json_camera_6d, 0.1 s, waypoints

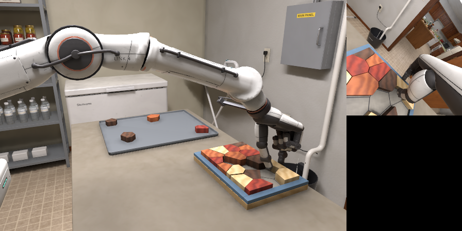R 320 143 783, 11 98 18, 87 -19 45, 18, tips 21 39 177, 22 94 178, 9 63 92, -14 59 83, -31 58 74. Base. Camera 1283, -2 -95 -32
{"arm": {"position": [0.320, 0.143, 0.783], "rotation": [-0.476, -0.108, 0.873, 0.872, -0.187, 0.452], "gripper": 0.018, "thumb": [0.021, 0.039, 0.177], "index": [0.022, 0.094, 0.178], "middle": [0.009, 0.063, 0.092], "ring": [-0.014, 0.059, 0.083], "little": [-0.031, 0.058, 0.074]}, "base": [0.000, 0.000, 0.000]}

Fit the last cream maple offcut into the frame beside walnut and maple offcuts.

{"arm": {"position": [0.319, 0.130, 0.779], "rotation": [-0.476, -0.104, 0.873, 0.872, -0.182, 0.454], "gripper": 0.019, "thumb": [0.021, 0.039, 0.177], "index": [0.021, 0.094, 0.178], "middle": [0.009, 0.063, 0.095], "ring": [-0.014, 0.058, 0.086], "little": [-0.031, 0.057, 0.076]}, "base": [0.000, -0.001, 0.000]}
